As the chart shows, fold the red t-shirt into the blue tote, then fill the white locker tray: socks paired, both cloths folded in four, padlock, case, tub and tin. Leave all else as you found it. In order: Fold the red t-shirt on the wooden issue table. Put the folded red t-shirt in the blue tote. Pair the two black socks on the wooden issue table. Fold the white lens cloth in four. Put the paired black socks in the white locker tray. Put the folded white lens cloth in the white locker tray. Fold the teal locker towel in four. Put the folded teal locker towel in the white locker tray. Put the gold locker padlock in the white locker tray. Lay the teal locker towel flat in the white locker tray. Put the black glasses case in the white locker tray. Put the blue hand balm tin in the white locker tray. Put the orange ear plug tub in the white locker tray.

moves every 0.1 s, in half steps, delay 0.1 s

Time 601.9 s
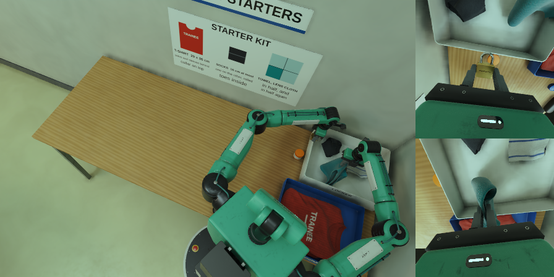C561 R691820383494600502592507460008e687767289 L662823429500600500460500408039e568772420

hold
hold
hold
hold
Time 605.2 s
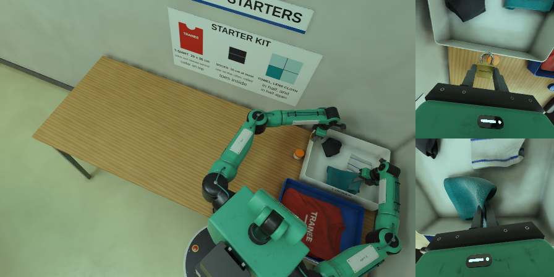C561 R721848371481598508590521461008e689785283 L662823429500600500460500408039e568772420

R503504495
hold
hold
hold
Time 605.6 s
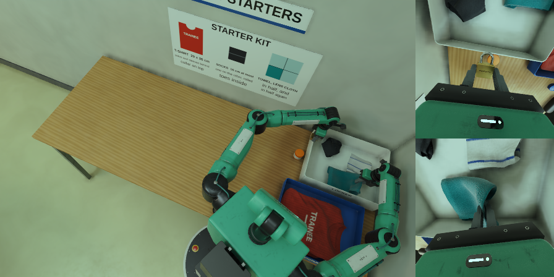C561 R722850370481598508590521461008e689785283 L662823429500600500460500408039e568772420

hold
hold
R496496498
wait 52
R496498498
R499500497
R503504495500500500500
R508512493499500497500
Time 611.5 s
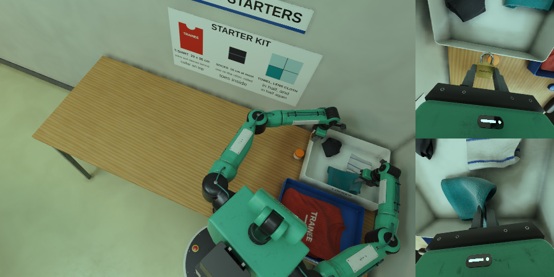C561 R723850370481598508590521461008e689785284 L662823429500600500460500408039e568772420

R513516491498500495500
R516520490496500494500
R518520489496500494500e489502519
R518520489499500493500e492500516
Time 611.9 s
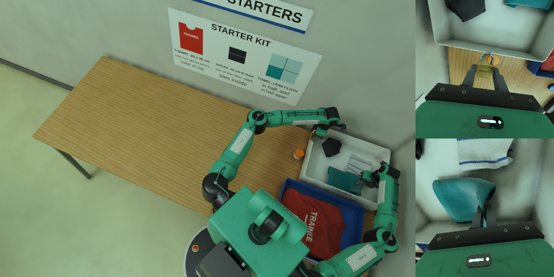C561 R726854368485599506591516461008e688787285 L662823429500600500460500408039e568772420

R518516489499500493500e491506515
R517518488497500492500
R516522490495500491500
R518522491496502489500
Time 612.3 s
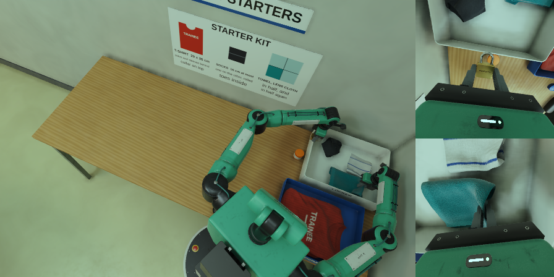C561 R730859367490599504591511461008e687787286 L662823429500600500460500408039e568772420

R516522490496500489500
R514522489496500489500
R513520491494500489500
R510514493496500489500
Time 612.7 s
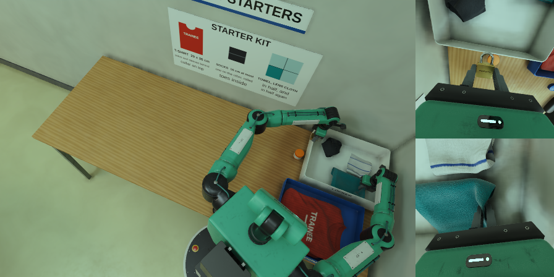C561 R734864365496600502592504460008e686789287 L662823429500600500460500408039e568772420

R505510494497500492500
R503506493
hold
hold
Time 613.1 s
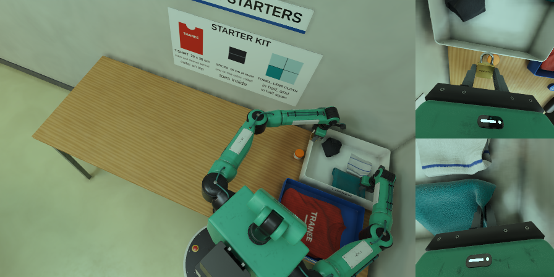C561 R736865364500600500592500460008e686790288 L662823429500600500460500408039e568772420

hold
R500502496499500497505
R500500496499500497510
R500498496499500497504
R500494496499500497503
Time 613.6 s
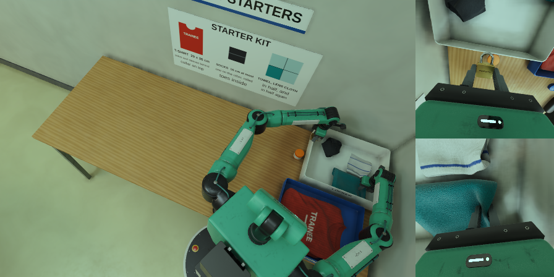C561 R736865364500600500592500460018e686790288 L662823429500600500460500408039e568772420

R500492496
R500492496499500497509
R500492496
R502492496499500497504
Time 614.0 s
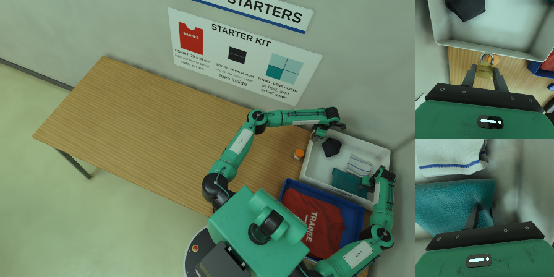C561 R737865364502600499592498460030e686789287 L662823429500600500460500408039e568772420

R504488495497500492500
R507482494495500487500
R513476491493500481500
R515470492490500478500 L499498497
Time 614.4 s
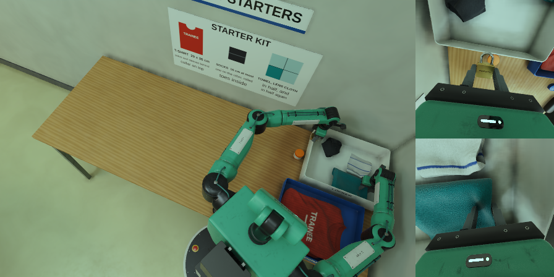C561 R738863363507600497592492460034e687788286 L662823429500600500460500408039e568772420

R511466492491500481500 L503500495
R504460495494500484500 L510504493
R497452496496500489500e503468504 L519510487
R488444501e502470505 L528516482
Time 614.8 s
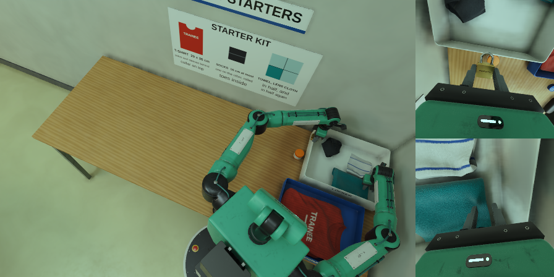C561 R741856362520597491589478461034e688783285 L663824428500600500460500408039e570772420

R485438504500500500500e501472507 L532518479
R480438504e500474500 L533520482
R476436504503500504500e502472496 L530526483
R471434504506500505503e505472489 L525534485
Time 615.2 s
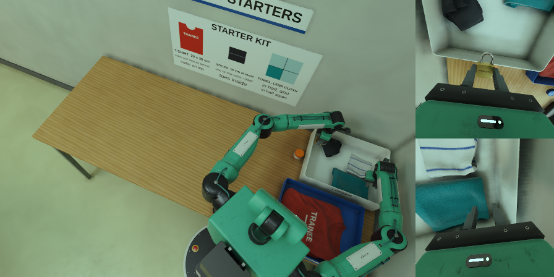C561 R738845363522597491589476461034e690776283 L670828425499600500460500408039e576774415

R468434503508500506500 L520536485
R465434504508498506500 L520540485
R465434504508498506500 L522538486
R465438504509498504503 L520538485
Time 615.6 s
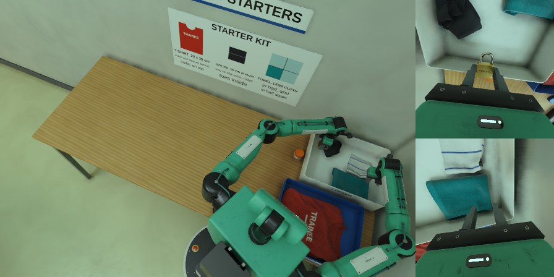C561 R732832364519598496590481461037e692769278 L675836422499600500460500408039e582778410

R473450501507500503500 L514530489
R479464501 L508518493
R488480501501500503500 L504506497
hold
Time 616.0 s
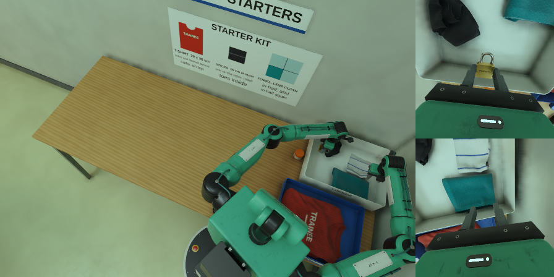C561 R727821365516599501591485460040e693765274 L679843420499600500460500408039e587781405

hold
hold
hold
hold
L494496499
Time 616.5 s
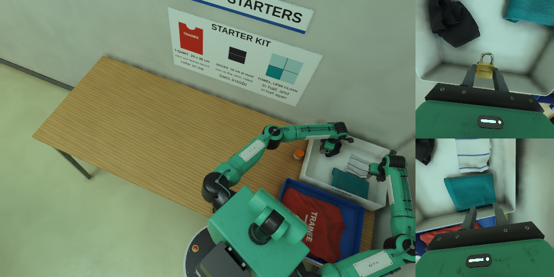C561 R727821365515599501591486461040e693765275 L680843420500600500460500408039e587782404

hold
L494496499
hold
hold
